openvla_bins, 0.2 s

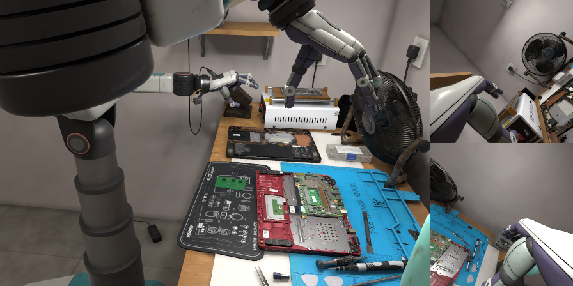R 174 -64 488, 5 89 45, 97 7 -25, 93, tips 15 -10 122, 21 103 119, 4 105 123, -13 105 119, -28 101 98. L 108 -169 1117, 74 48 46, -65 66 36, 78, tips 15 -1 122, 24 -94 122, 6 -95 123, -8 -31 78, -18 -32 70. Camera 1252, 2 -89 -46

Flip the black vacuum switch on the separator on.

done
